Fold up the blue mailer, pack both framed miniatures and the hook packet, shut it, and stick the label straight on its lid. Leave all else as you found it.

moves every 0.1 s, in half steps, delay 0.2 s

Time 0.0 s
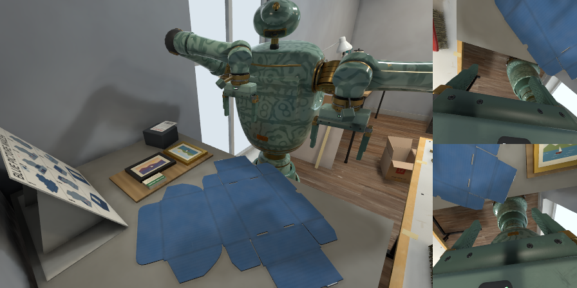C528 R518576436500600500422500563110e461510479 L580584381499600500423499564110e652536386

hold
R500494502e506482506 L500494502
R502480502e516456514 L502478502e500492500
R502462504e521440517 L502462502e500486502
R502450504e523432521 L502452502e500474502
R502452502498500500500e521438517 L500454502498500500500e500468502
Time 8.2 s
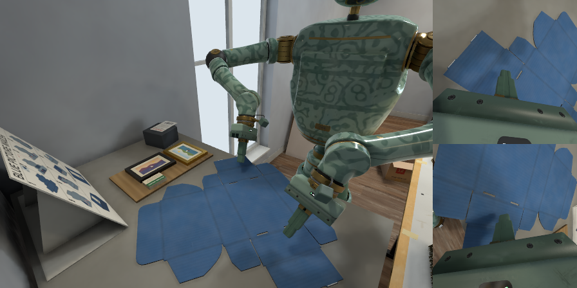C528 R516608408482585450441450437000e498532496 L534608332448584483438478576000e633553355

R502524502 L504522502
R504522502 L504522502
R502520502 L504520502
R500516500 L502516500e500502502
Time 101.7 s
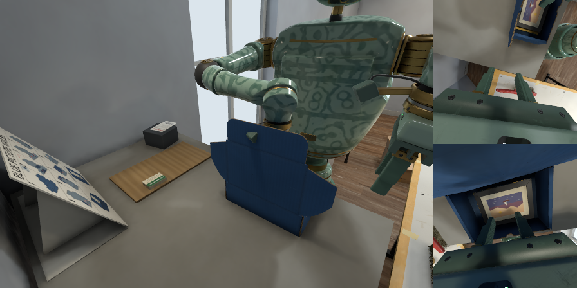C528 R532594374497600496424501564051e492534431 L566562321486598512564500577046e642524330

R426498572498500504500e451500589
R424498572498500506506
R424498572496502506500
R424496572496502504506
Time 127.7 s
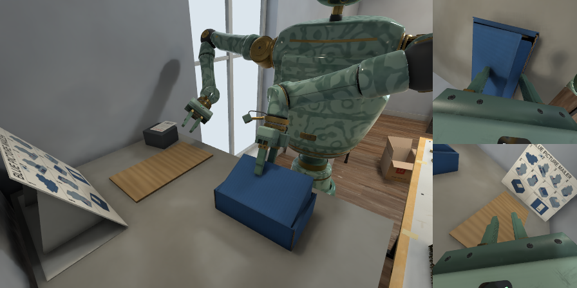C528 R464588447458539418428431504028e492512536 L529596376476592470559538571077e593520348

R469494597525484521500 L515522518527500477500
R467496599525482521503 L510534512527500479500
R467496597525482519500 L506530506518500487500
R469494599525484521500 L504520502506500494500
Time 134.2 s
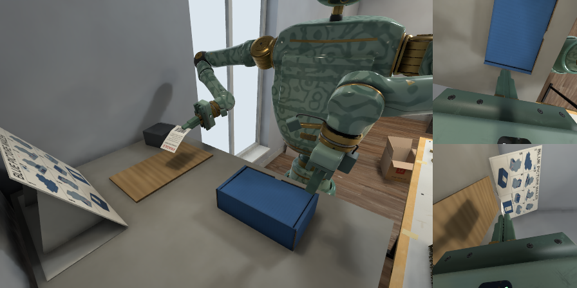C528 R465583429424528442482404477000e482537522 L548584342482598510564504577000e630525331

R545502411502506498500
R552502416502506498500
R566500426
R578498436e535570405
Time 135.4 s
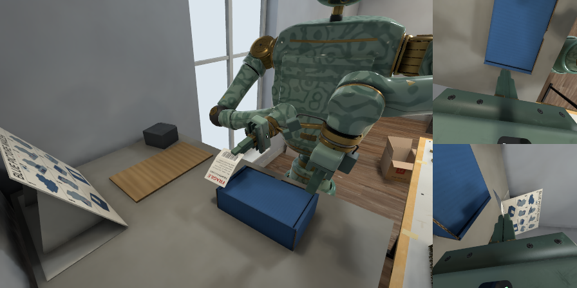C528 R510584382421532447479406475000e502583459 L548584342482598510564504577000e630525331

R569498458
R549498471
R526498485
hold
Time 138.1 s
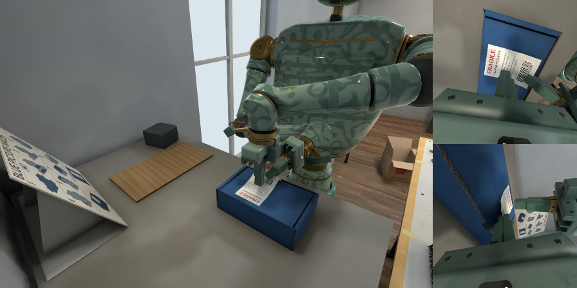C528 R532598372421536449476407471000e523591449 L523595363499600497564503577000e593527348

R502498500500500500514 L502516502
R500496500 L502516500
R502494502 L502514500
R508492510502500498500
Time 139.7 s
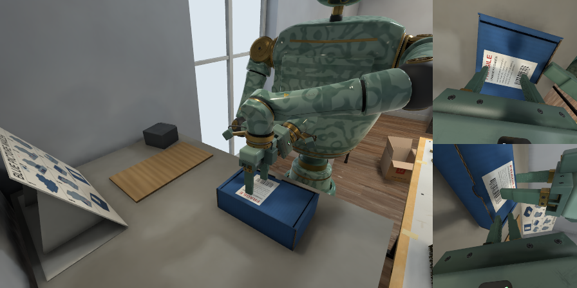C528 R526596384426550455467415460014e523596461 L522599366498600497564504576070e592529349

L500508502
L500510500
L502512500
L502512500
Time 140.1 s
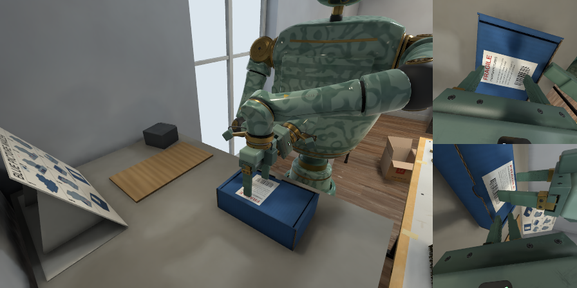C528 R526596384426550455467414460014e523596461 L522599366498600497564504576085e592529349

L500512500
hold
L500508502
hold
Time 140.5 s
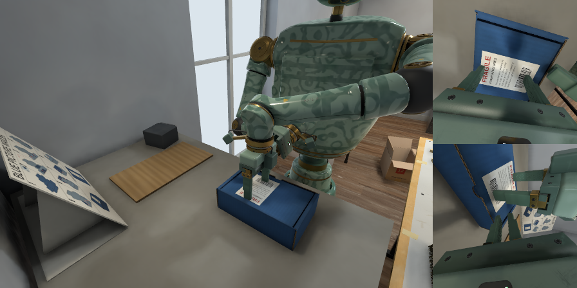C528 R527596384426550455467414460014e523596461 L523602366498600497564503576085e592531349

hold
L500484500
L504460496e510468492
L523444471e529460475
R500496502500500500504 L544446445e553464460
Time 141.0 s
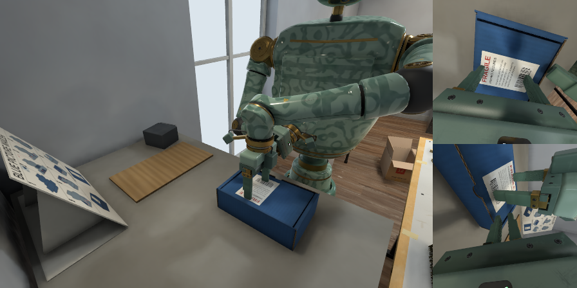C528 R527596384426550455467414460014e523596461 L523601366498600497564503576085e592530349

R492492498504498496500 L560454430502500502500e571470452
R480488495508496490508 L568462428502500504500
R468480495509492482500 L574468436500500508500
R456474497511490478515 L580472440500502512503
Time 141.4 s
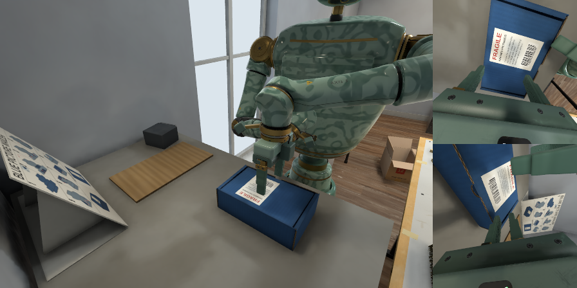C528 R526595384427551455466415459018e523595461 L531589355497600497564504577085e602522341

R440474506511488480500 L584474442500502514500
R428474512507488482516e443480522 L586474444500500514500
R420474516503490482500e435474528 L586474444500502514500
R418476518503492482515e437470532 L580474446500502514500
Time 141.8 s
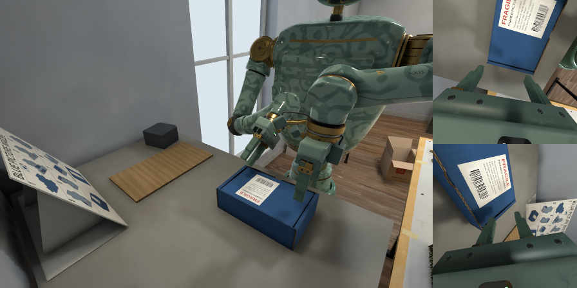C528 R516591384439565455457425449041e517594461 L548583341488599497564510576088e626520332

R420476518506492484500 L567480456500500510500
R424478518506490484508 L549486471502500506503
R436482516504492486500 L526494485
R454486511502496490500 L506498496500500502500
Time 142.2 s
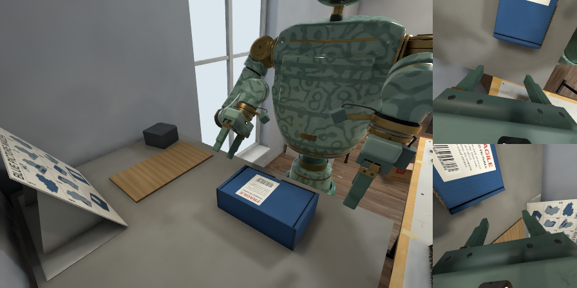C528 R498585387452574453452433443072e503587468 L565577330477597497563517575088e650521330

R476492505
hold
R500498502500500500500 L502498500
hold
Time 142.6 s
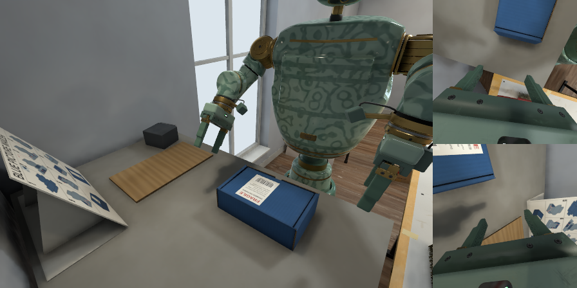C528 R487582389460579453449438440080e497582472 L568577328475597498563518575091e654522331

hold
R502500500
hold
hold
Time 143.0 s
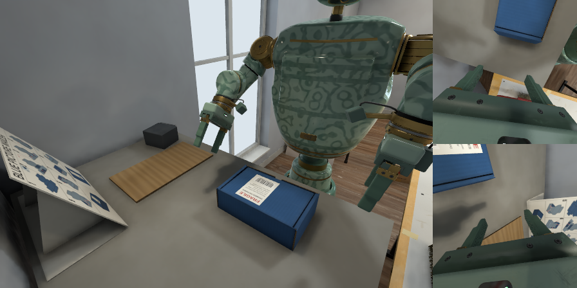C528 R487582390460579453449438440080e496582472 L568577328476597498563518575091e654522331

hold
hold
hold
hold
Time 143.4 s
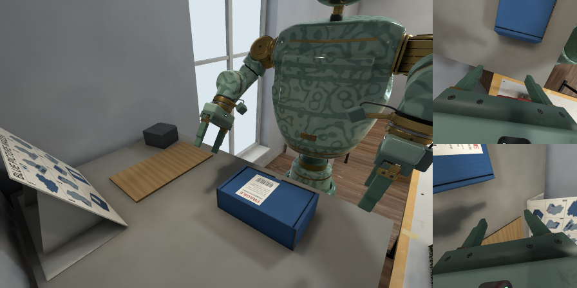C528 R487582390460579453449438440080e496582472 L568577328476597498563518575091e654522331

hold
hold
hold
hold
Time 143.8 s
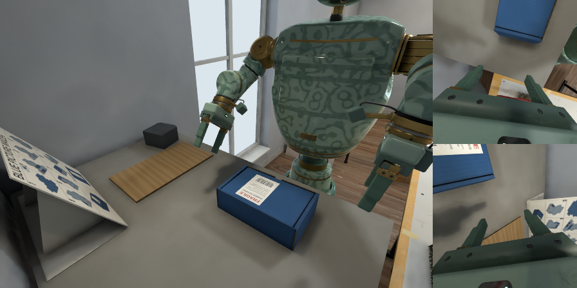C528 R488582389460579453449438440080e496582472 L568577328476597498563518575091e654522331

done
